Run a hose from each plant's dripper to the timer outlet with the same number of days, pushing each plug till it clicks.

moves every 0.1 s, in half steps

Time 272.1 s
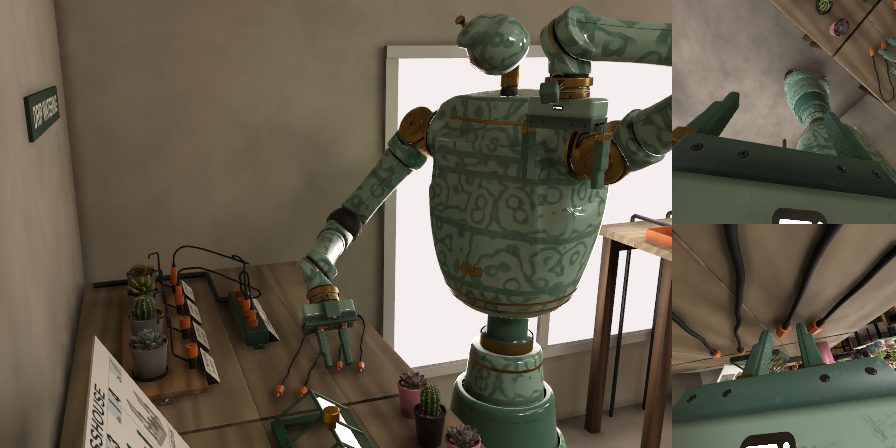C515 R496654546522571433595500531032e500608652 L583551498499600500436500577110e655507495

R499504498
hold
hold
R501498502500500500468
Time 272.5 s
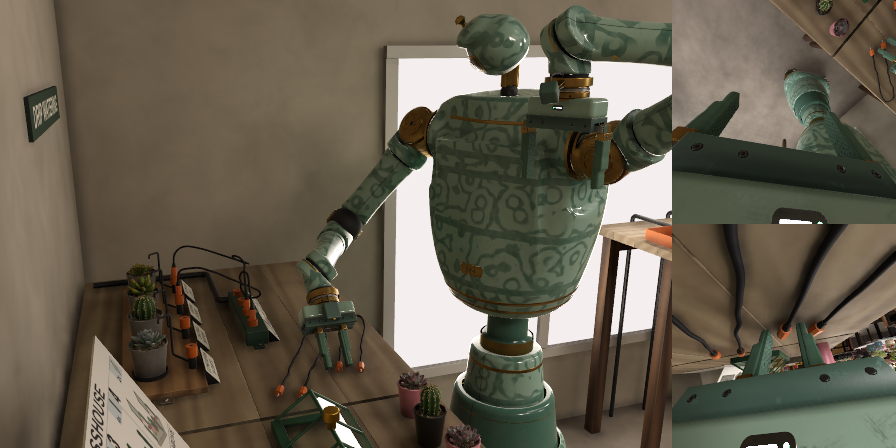C515 R495654545522571433595500531030e500608652 L583551498499600500436500577110e655507495

hold
hold
hold
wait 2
Re490492501
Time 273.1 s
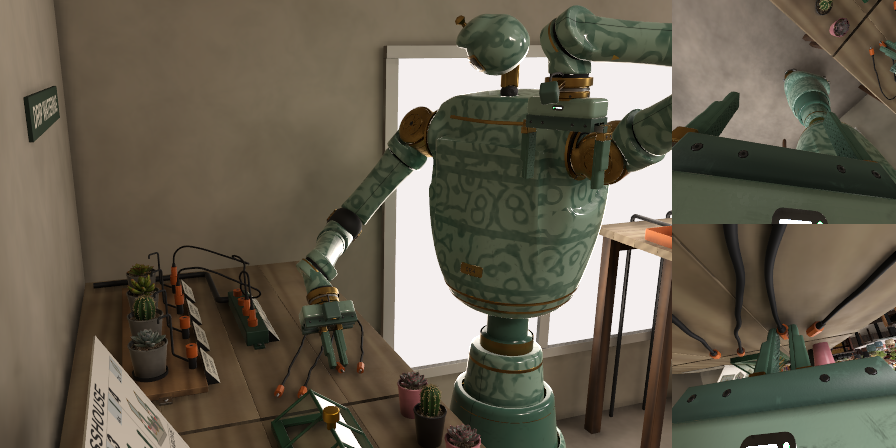C515 R495654546522571433595500531013e500608652 L583551498499600500436500577110e655507495

Re468472503
R500500500e452454501
Re451448497
Re454448493
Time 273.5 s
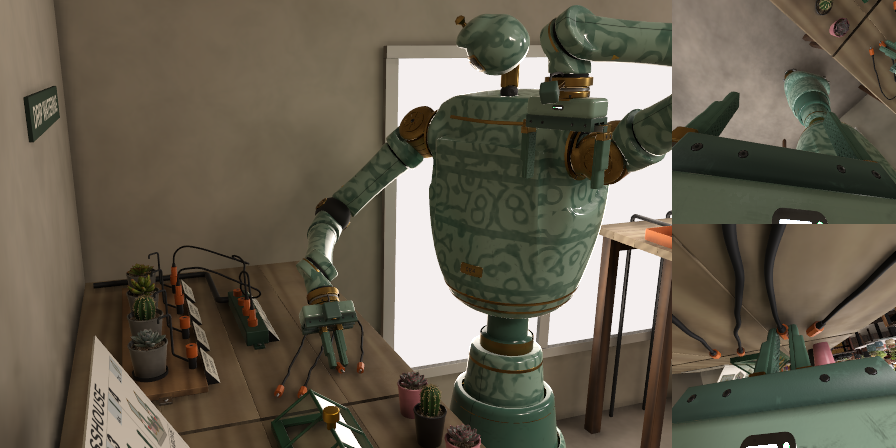C515 R495654545521571433595500531013e492600652 L583551498499600500436500577110e655507495

Re457448490
Re463448486
Re466446483
R501500502e469446478
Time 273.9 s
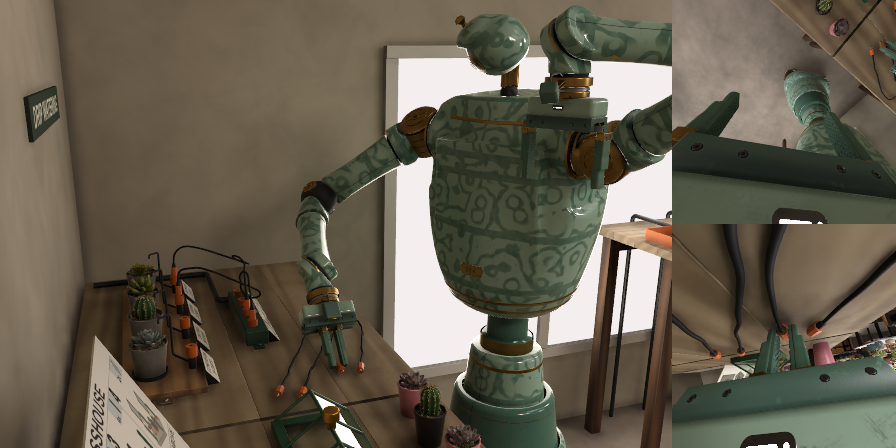C515 R496654545521571433595500530013e483588649 L583551498499600500436500577110e655507495

Re472448475
R499500502e475448472
Re480446468
Re483446463
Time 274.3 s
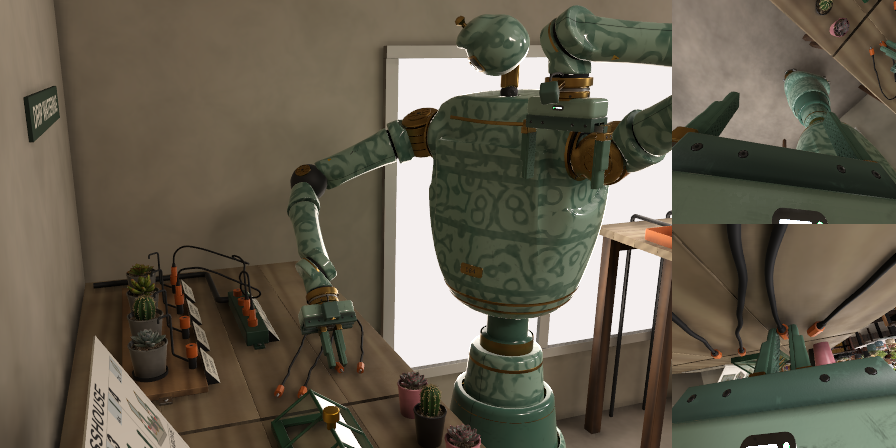C515 R495654545522571433595500530013e478577643 L583551498499600500436500577110e655507495

Re486446460
R501500502e490448459
Re495454460
R501500502e498468471
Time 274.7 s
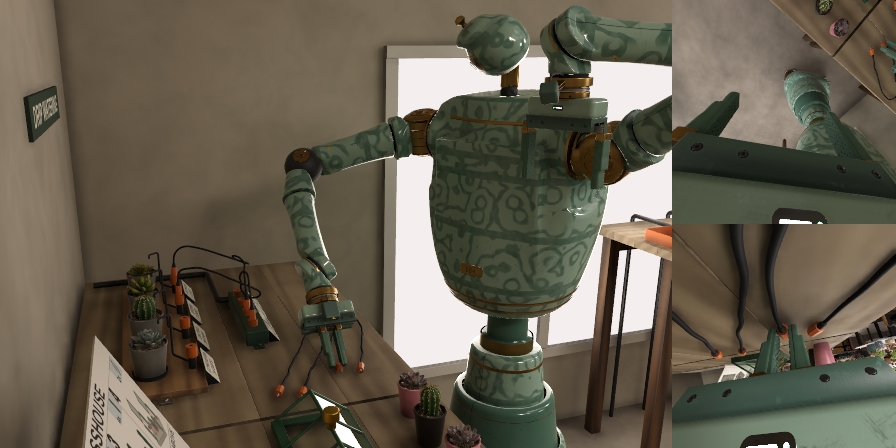C515 R495654545522571433595500530013e475566635 L583551498499600500436500577110e655507495

Re501484483
R501494502501498502500e500480485
R499482504501498504500e495460483
R495460510507494508500e499424467
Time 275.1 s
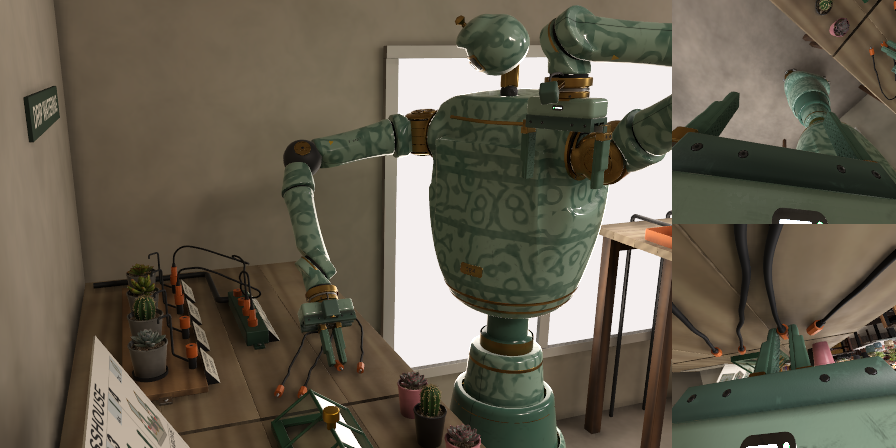C515 R495652546521571433595501531013e475560631 L583551498499600500436500577110e655507495

R487438518515490514500
R486436523517488516500
R487456520514490513500
R486472517509494510500
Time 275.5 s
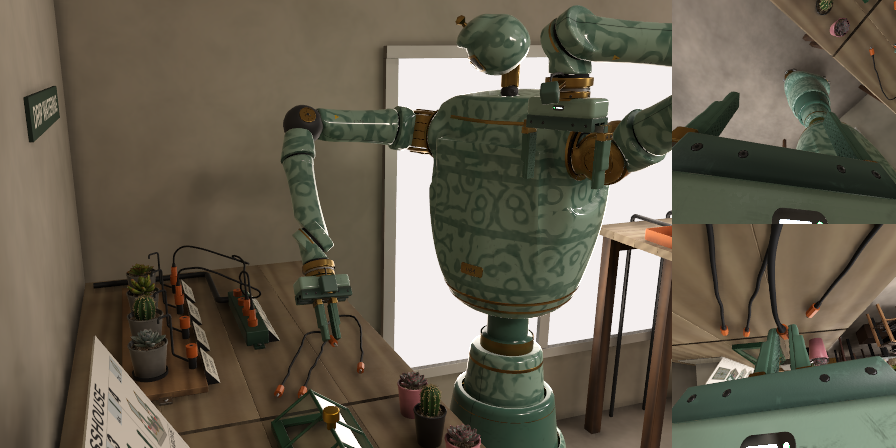C515 R492641550518580442592507539013e476540626 L584551498499600500436500577110e655507495

R488476516507494510500
R490476515509494510500
R492474515509496510500
R492474515507496510500
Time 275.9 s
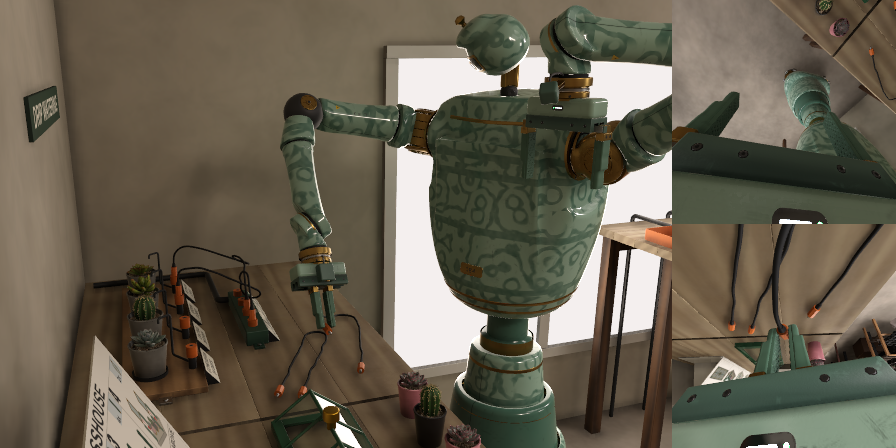C515 R490635553515584448590510543013e477533627 L583551498499600500436500577110e655507495

R490476517507496510500
R477464534513490517500
R456444563525482528500
R441438584531478535500
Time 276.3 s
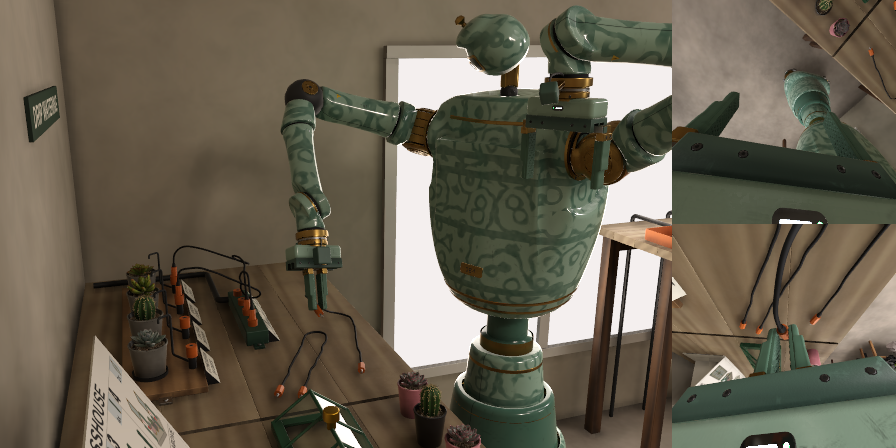C515 R484627561507591458584518552013e477524634 L583551498499600500436500577110e655507495

R434446594533478536500
R427458600533478536500
R424466603533478536500
R423476606533476536500
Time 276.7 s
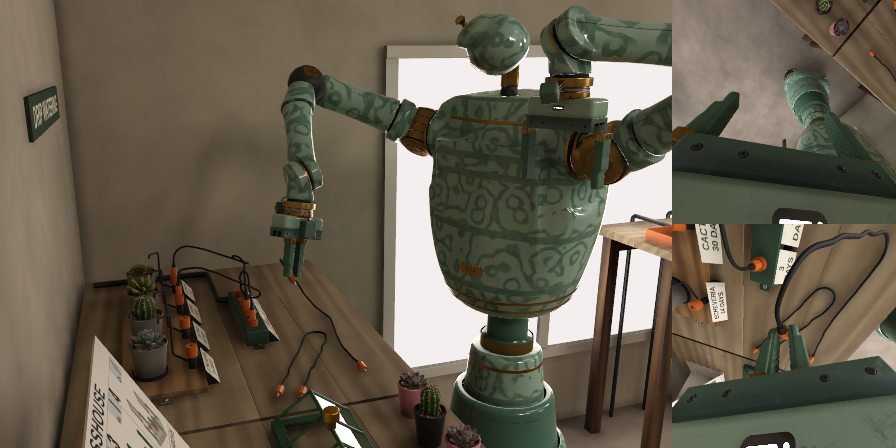C515 R469617583486597480568524570013e478519650 L583551498499600500436499577110e655507495

R421486606534476538500
R421496606534478538500e494542579
R422504604534478538500e494564579
R421516600534476538500e498574578
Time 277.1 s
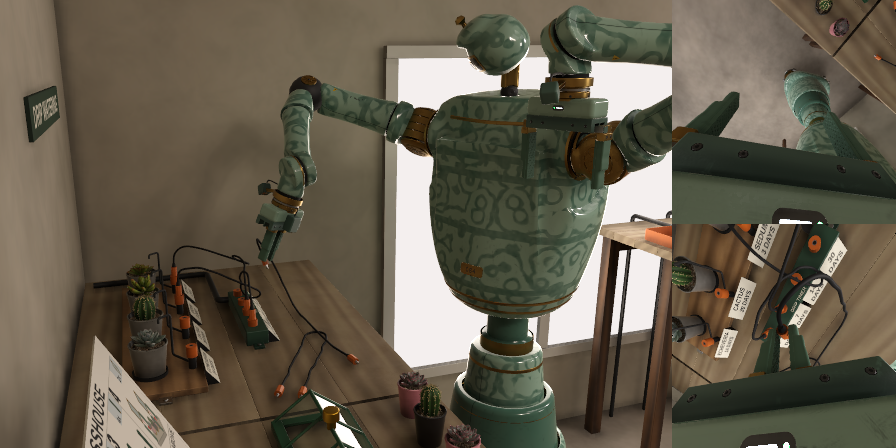C515 R452616606462592500547520586013e477527667 L583551498499600500436499577110e655507495

R424530597532476537500e503586574
R433544590532478537500e507586560 Le498498501
R440554580529480535500e510580541
R453558561523482529500e508564527
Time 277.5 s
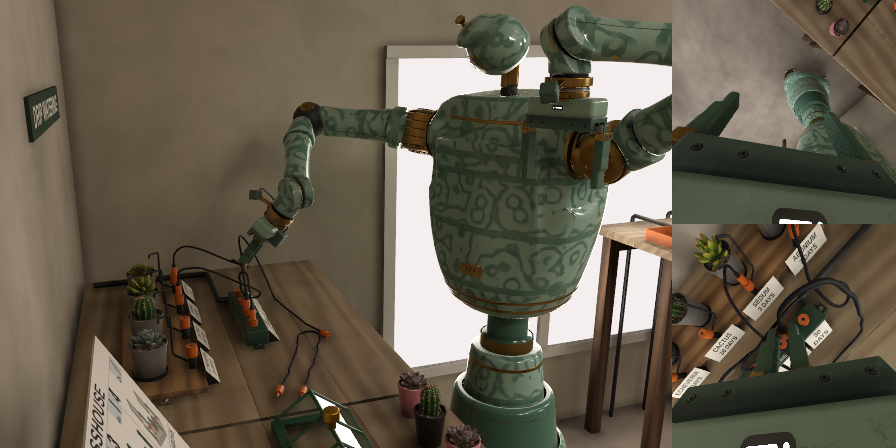C515 R437625625438578511528509595013e479545680 L583551498499600500436500577110e655506495

R469558542516486520500e505554511 L500500500
R484546525512492511500e503544503
R493528512e502526499
R499516504
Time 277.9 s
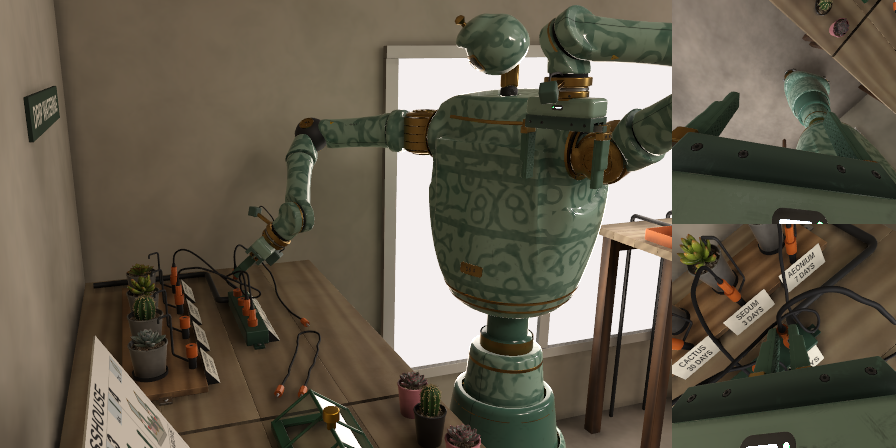C515 R432634632430570514522503598013e479553682 L583551498499600500436500577110e655507495

hold
hold
hold
hold
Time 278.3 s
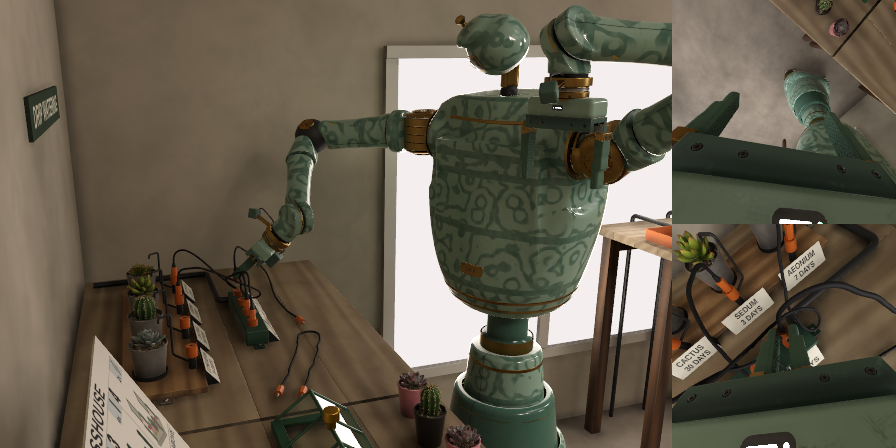C515 R432635632430570514522503598013e479554682 L583551498499600500436500577110e655507495

R502504501
R502510501
R504514501e500512500
R504518501e502520501
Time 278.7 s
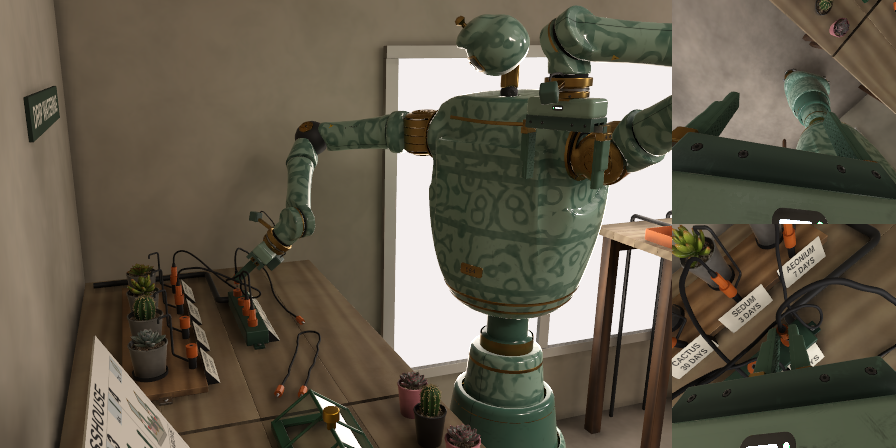C515 R433638632430570514522503598013e479555681 L583551498499600500436500577110e655507496

R502522501
R502524499499500498500
R504526499499498496500
R506532500498498492500e501516498
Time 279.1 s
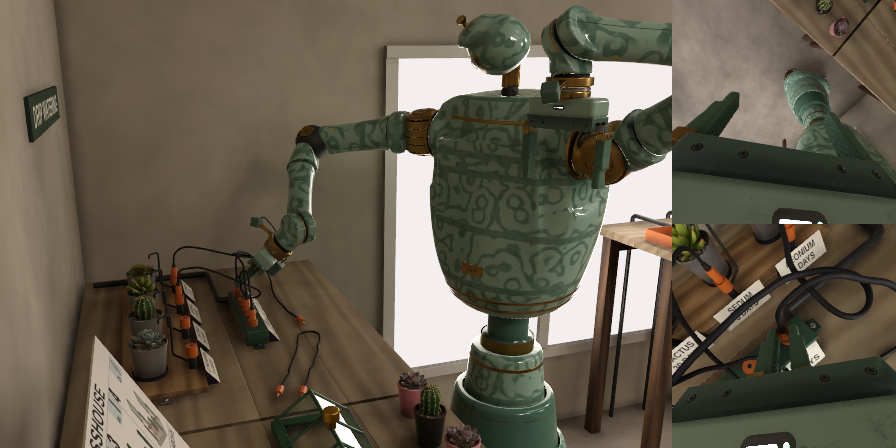C515 R433641632429569513521503598014e479558680 L584551498499600500436499577110e655507495

R506536500e501518498
R506532500499500490500
R506534500
hold
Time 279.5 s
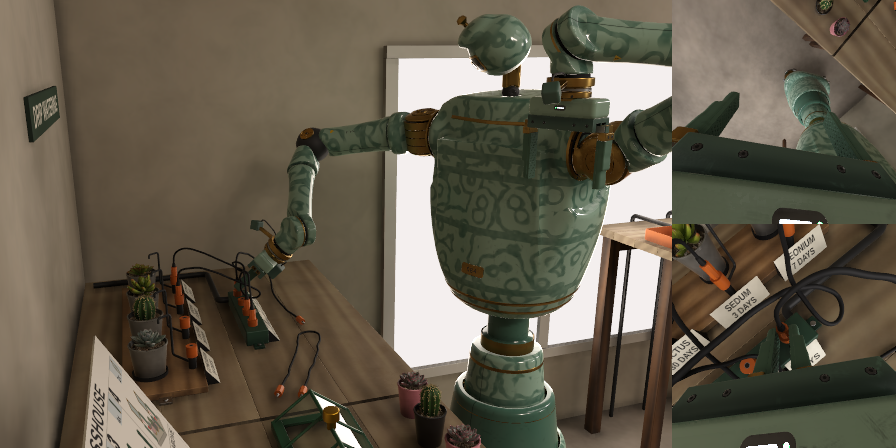C515 R433643632430570514522502598014e479560680 L584551498499600500436499577110e655507495

hold
hold
hold
hold
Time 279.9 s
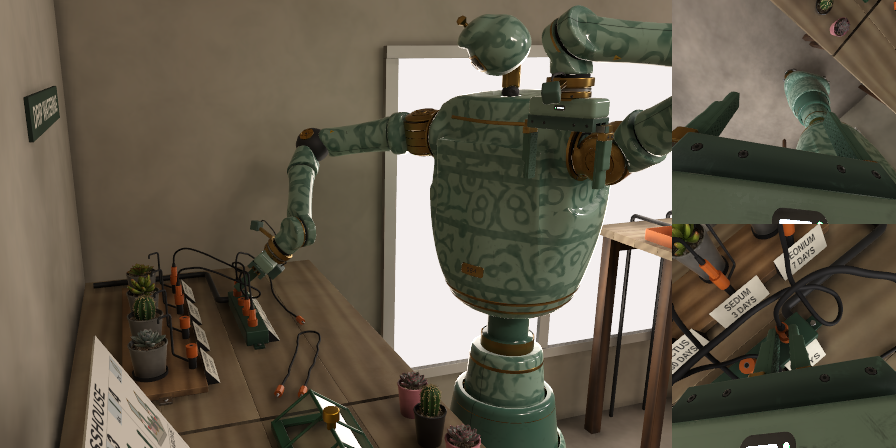C515 R433643632430570514522502598014e479560680 L584551498499600500436499577110e655507495

hold
hold
hold
hold
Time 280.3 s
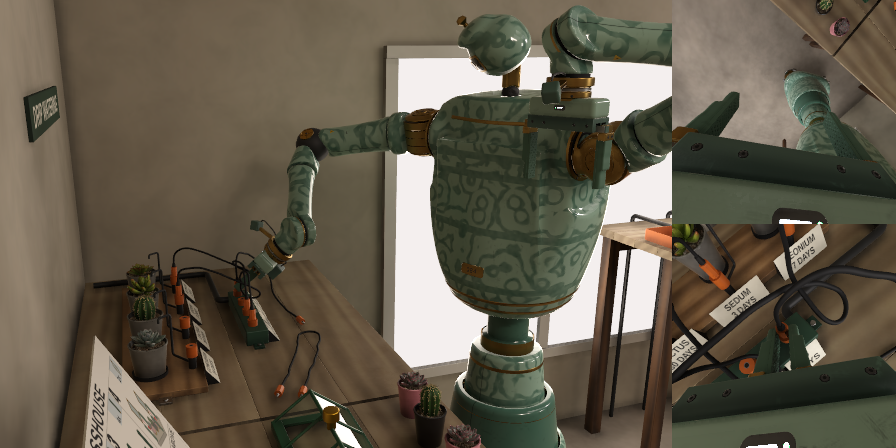C515 R433643632430570514522502598014e479560680 L584551498499600500436499577110e655507496

hold
hold
R504518501498500492500
R502512501499500496500
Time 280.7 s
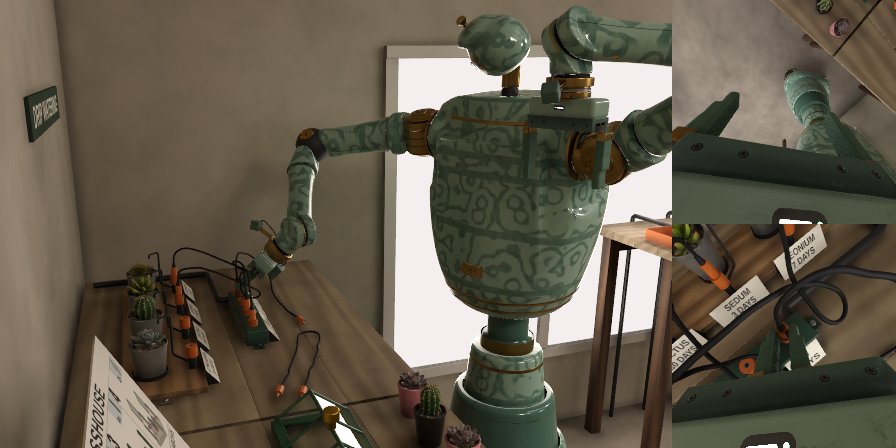C515 R433643632430570514522502598014e479560680 L584551498499600500436500577110e655507496

R501504502499500498500
R500498500498500501500
R500496500
hold
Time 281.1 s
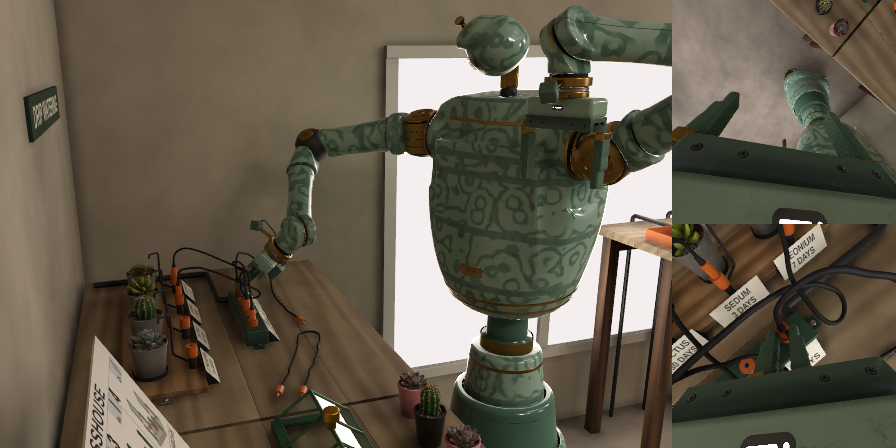C515 R433643632430570514522503598014e479560681 L583551498499600500436500577110e655507496

hold
R500496500500500500518
hold
hold
hold
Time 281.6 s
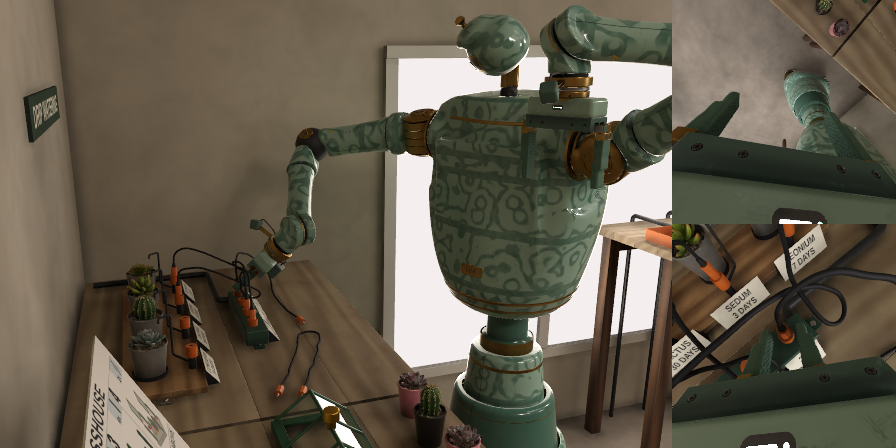C515 R433642632430570514522503598032e480560681 L583551498499600500436500577110e655507496

hold
R504496501
R512488499
R522472498
R532460495
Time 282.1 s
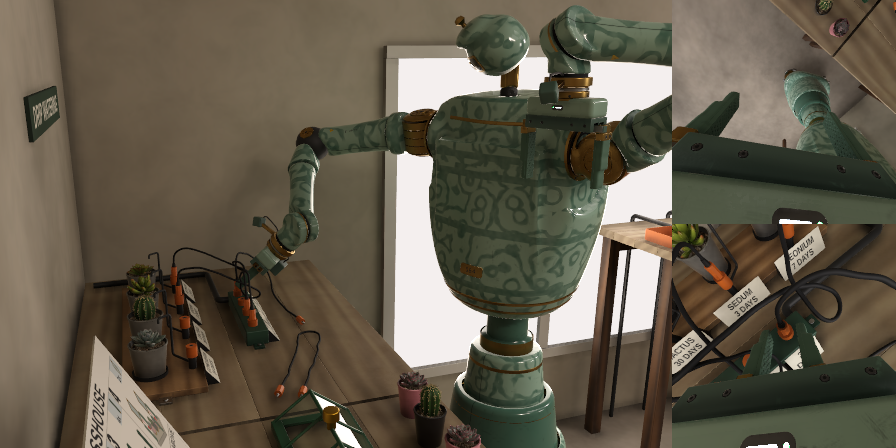C515 R436639631430570514522503598032e480559682 L583551498499600500436500577110e655507496

R538450493494504493500
R540450493490508486500
R538462489483512478500
R536476487478516469500
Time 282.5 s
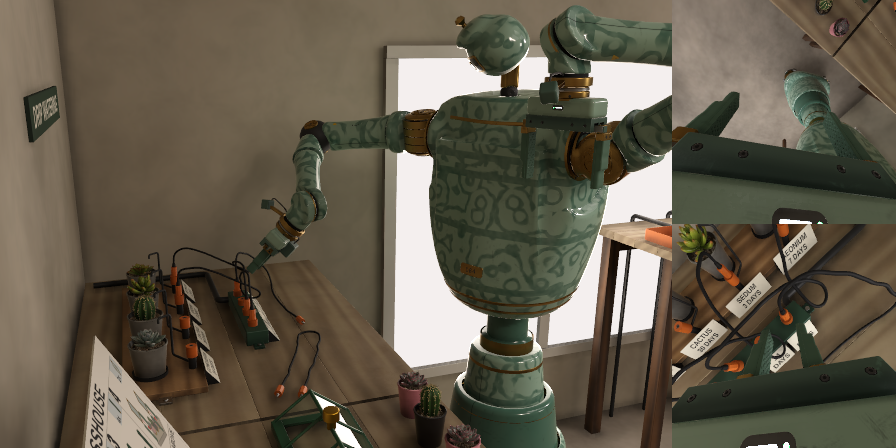C515 R444629629438577511527508596032e482555688 L583551498499600500436500577110e655507496

R536492487475520464500
R537504485472520462500
R539510482470520461500
R539514482470520461500
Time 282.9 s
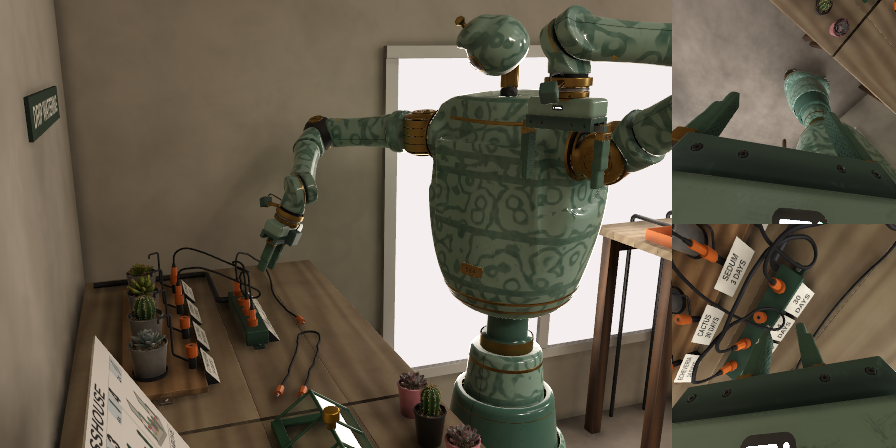C515 R452629626462593500545518588032e485553692 L583551498499600500436500577110e655507496

R538518481472520460500
R536518481472520460500
R534518482472520462500
R534520480472520462500
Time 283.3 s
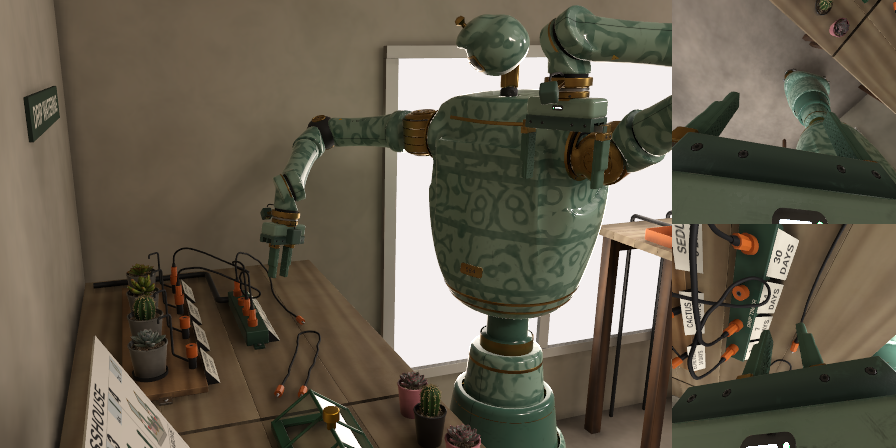C515 R460633621489598483563520575032e487553695 L583551498499600500436500577110e655507496

R532522480470520461500
R530522481470520461500e504500505
R526522482470520461500
R525522480470520461500
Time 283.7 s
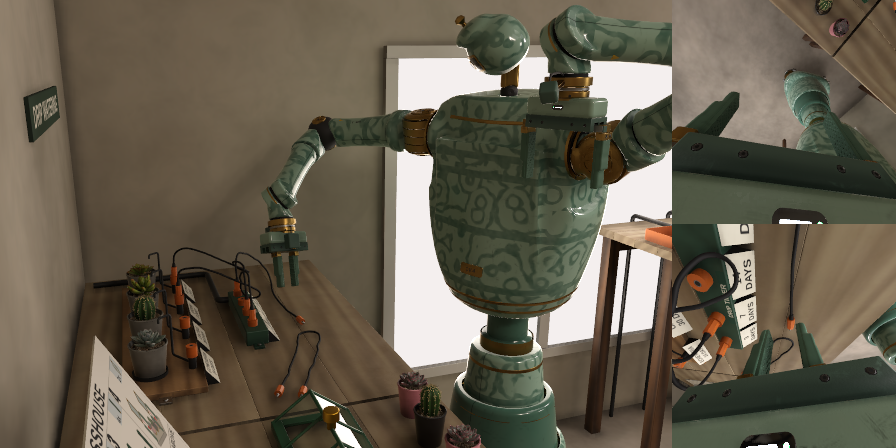C515 R466637616513591461579515560032e487554695 L583551498499600500436500577110e655507495

R524524481472520462500
R520524482473518464500
R516522485477516471500
R513520488483512478500
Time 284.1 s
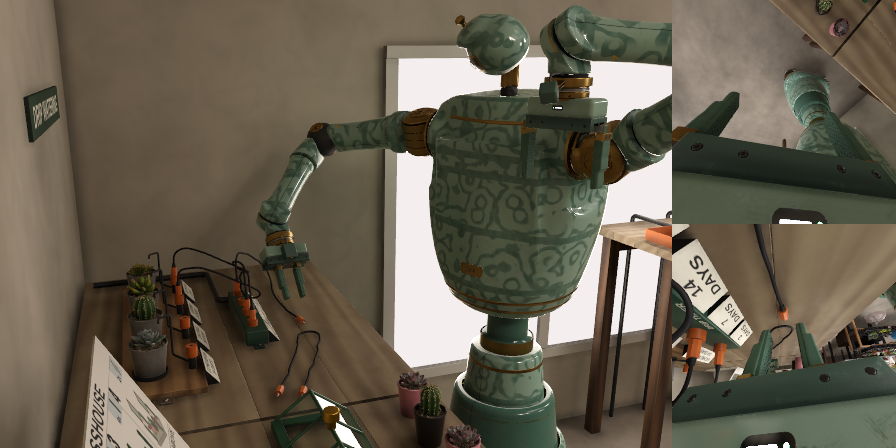C515 R470643612527576441589504546032e487558694 L583551498499600500436500577110e655507495

R508516491490506486500
R505512494494504493500
R503504497
R502500499
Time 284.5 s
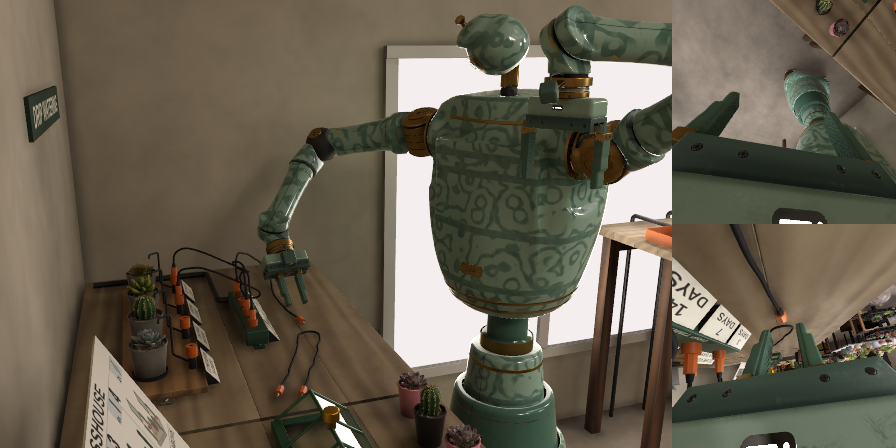C515 R471645611530571436591500542032e486561692 L583551498499600500436500577110e655507495

hold
hold
R501504496
R504510491500500500494
R506518486
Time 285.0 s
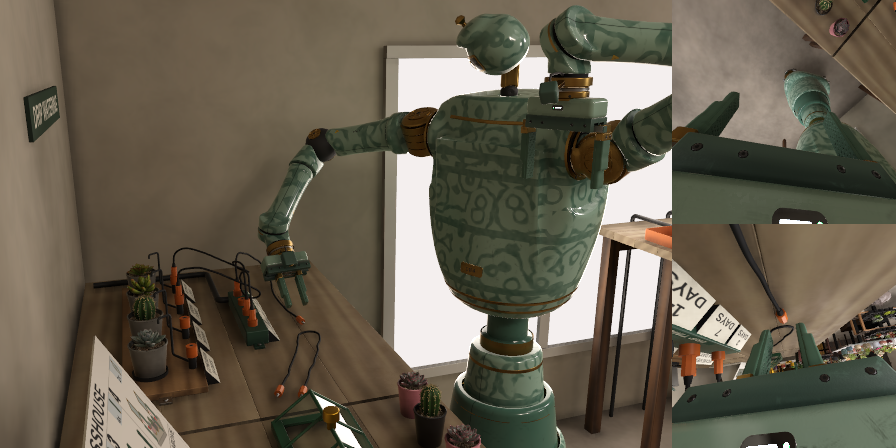C515 R471647610530571436591500542026e486561691 L583551498499600500436500577110e655507495

R510526483
R508528483
R505524488
R502516493
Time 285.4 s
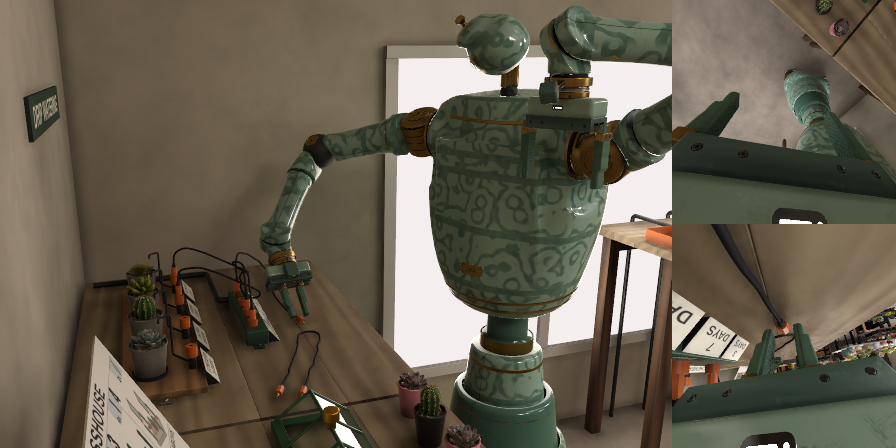C515 R473652607530571436591500542026e484565687 L583551498499600500436500577110e655507495

R503510497e501512498
Re506512505
hold
hold
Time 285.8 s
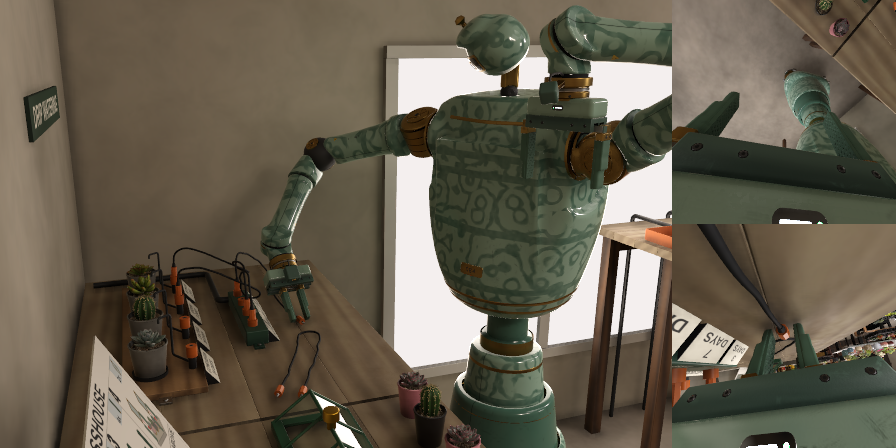C515 R473654606530571436591500542026e485567688 L583551498499600500436500577110e655507496

hold
R500500500500500500474
hold
hold
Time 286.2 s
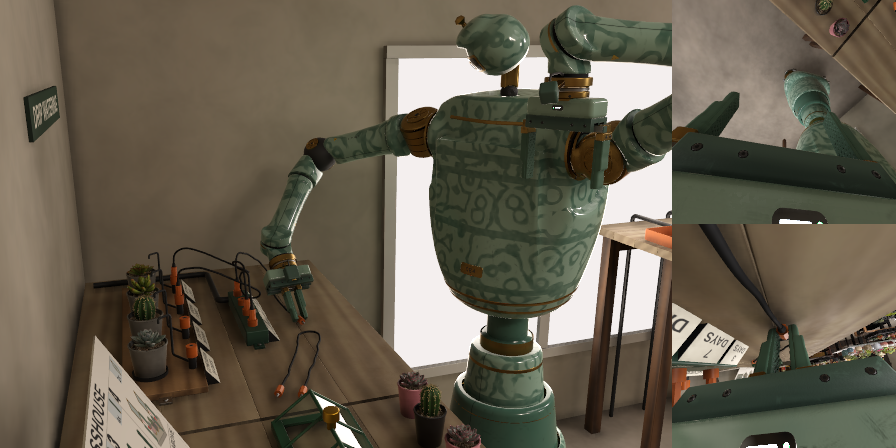C515 R473654606530571436591500542013e485567687 L583551498499600500436500577110e655507496

hold
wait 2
R500488500502500501500
R498474501506498505500
R494454500510494512500
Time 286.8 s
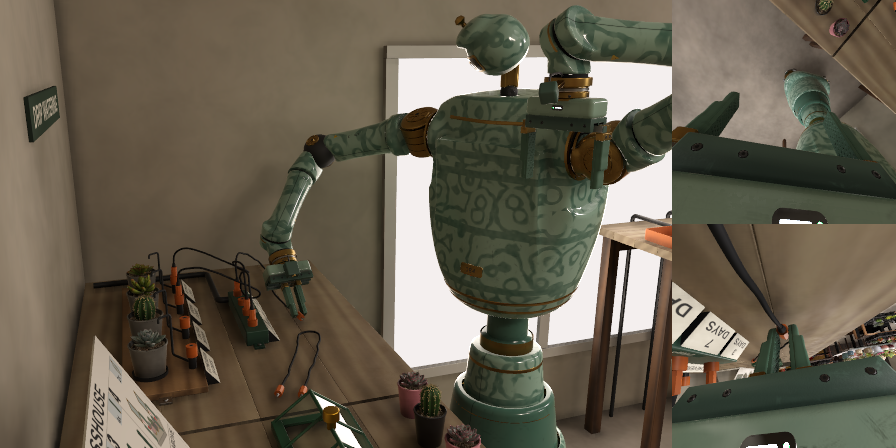C515 R472650606528573438590501543013e485565688 L583551498499600500436500577110e655507496

R489436499515492516500
R482418497524488524500
R475408493530484531500
R463406488533482534500
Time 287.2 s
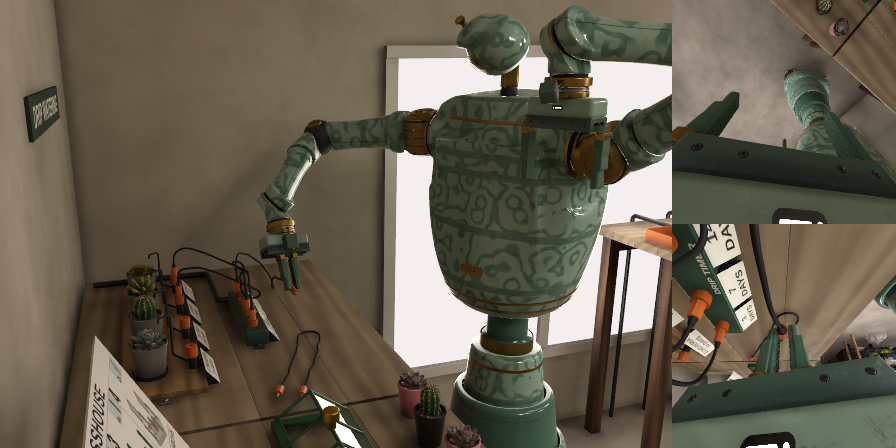C515 R468632605518588456584510553013e484555691 L583551498499600500436500577110e655507496

R452408485533482534500
R441414477533484536500e470458446
R433422471533484536500e468458432
R423432464535482536500e467462416
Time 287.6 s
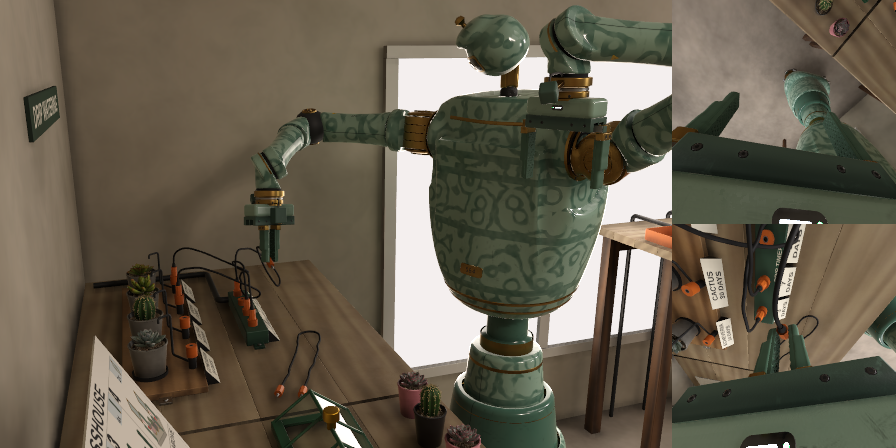C515 R455614600498598480573515566013e479547681 L583551498499600500436500577110e655507496

R417446459535482536500e470466403
R412464455533482536500e476470395
R407478452533482536500e483480390
R407496452533482536500
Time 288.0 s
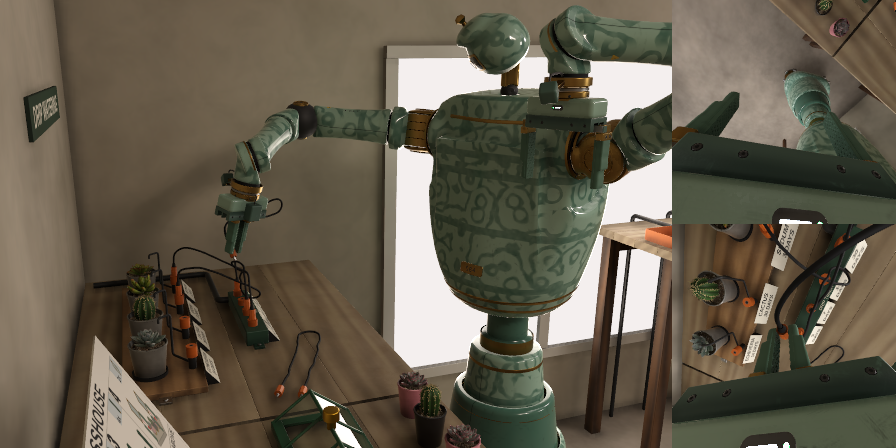C515 R435608591473596504560513579013e473541659 L583551498499600500436500577110e655506495

R409516452533482536500
R416536456534480538500
R426552461533480536500
R440566467530482533500
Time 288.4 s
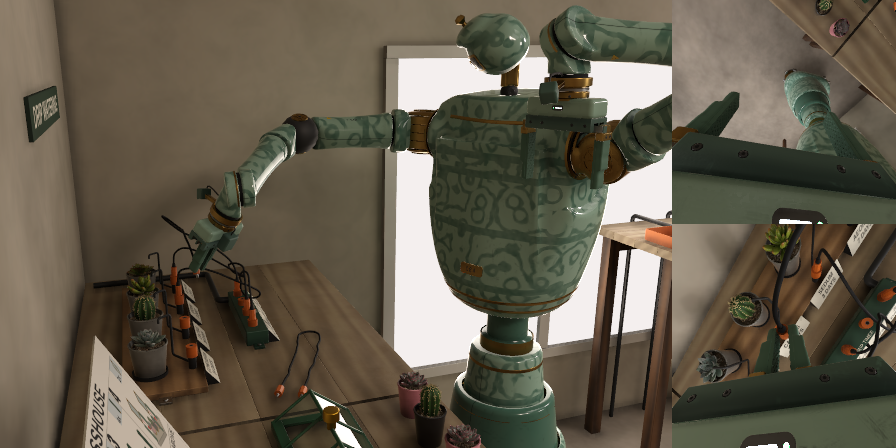C515 R417616582448583522546506588013e473547636 L583551498499600500436500577110e655506495

R455572474525484530500
R472568483519486524500
R485558490515490514500
R494540495509494508500
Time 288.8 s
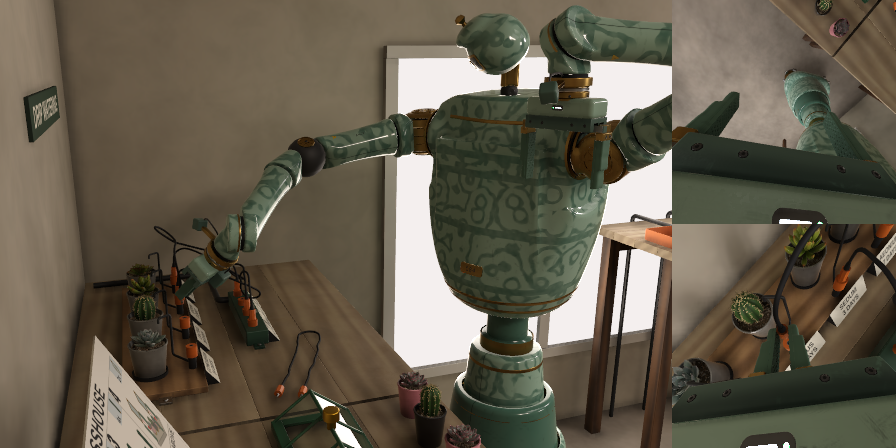C515 R411629579435571528539500592013e478559622 L583551498499600500436500577110e655506495

R500524500
R502512501
hold
hold
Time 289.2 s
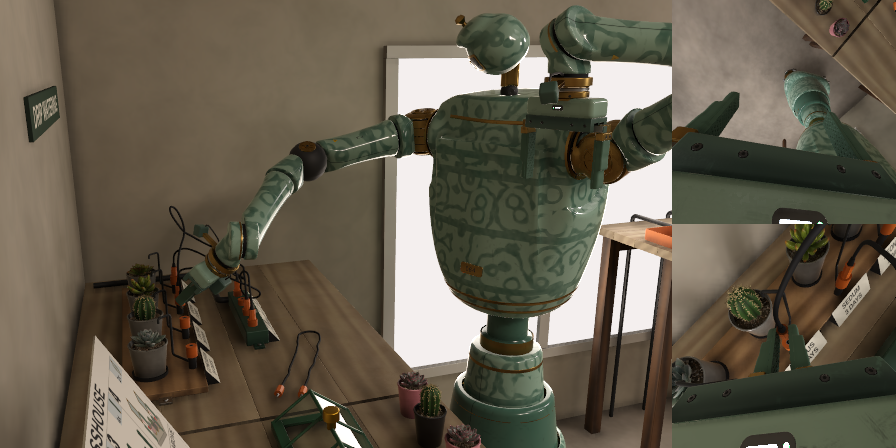C515 R411632579434570528538500592013e479561621 L583551498499600500436500577110e655506495

hold
hold
hold
hold
